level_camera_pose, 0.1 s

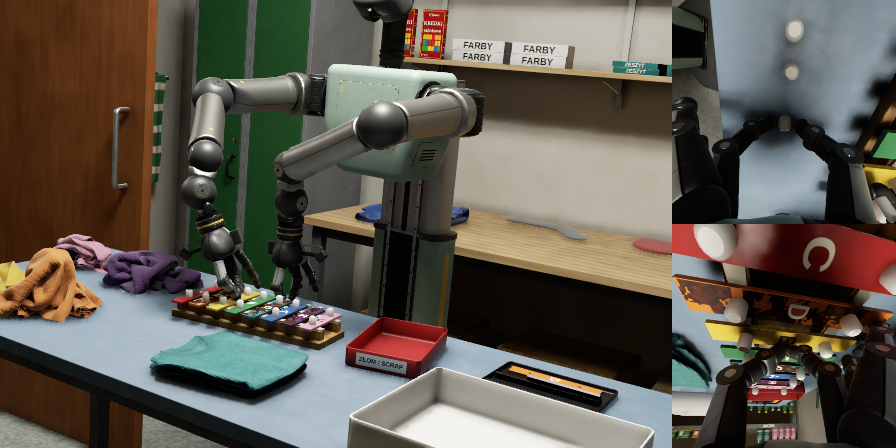R -177 520 1795, 41 91 -11, 23 1 97, 0, tips 0 -6 141, 23 94 136, 0 3 144, -23 78 145. L -71 562 1931, 2 100 4, -47 4 -88, 21, tips 0 21 144, 23 -96 135, 0 -18 147, -23 -95 135. Base. Camera 1380, 1 19 98, 100 -8 0
R456630699541591489523501597000t500500500i500500500m500500500r500500500 L482640733502600504453504412021t500500500i500500500m500500500r500500500 B500500500

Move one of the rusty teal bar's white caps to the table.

R456635700541591490523500597000t500534474i500495503m500449448r500501499 L482640732503600504453505412029t500506500i500494495m500498500r500494495
